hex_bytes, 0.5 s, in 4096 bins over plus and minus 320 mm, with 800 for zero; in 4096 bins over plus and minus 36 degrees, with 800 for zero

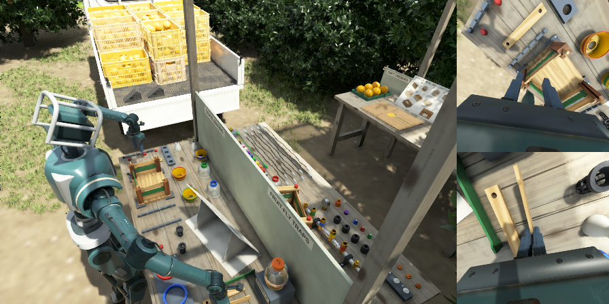R -12 1251 580, 19 98 6, 31 0 -95, 5. L -557 1082 1450, 0 100 1, 85 0 -53, 40. Base. Camera 1297, 0 61 79, 100 0 0

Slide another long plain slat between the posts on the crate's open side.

77A5A060A87C807588FFF800800800800800800A3B800800800
